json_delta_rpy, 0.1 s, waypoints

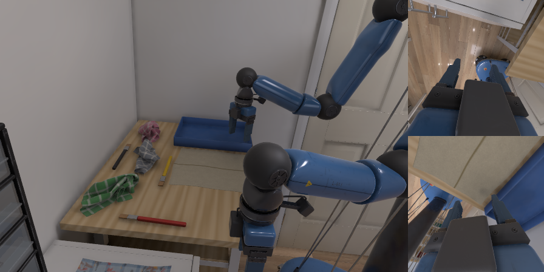R 505 -238 131, 0 0 -100, 63 -77 0, 70. L 560 353 135, 0 0 -100, -3 -100 0, 70. Base. Camera 678 718 583, -3 -90 -44, -100 0 6

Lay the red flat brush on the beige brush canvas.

{"right": {"position": {"x": 30.3, "y": 69.9, "z": 0.0}, "rotation": {"roll": 0.2, "pitch": -0.1, "yaw": 17.1}, "grip": 0.69}, "left": {"position": {"x": 9.8, "y": -40.0, "z": 0.0}, "rotation": {"roll": -0.1, "pitch": -0.2, "yaw": 1.8}, "grip": 0.69}}
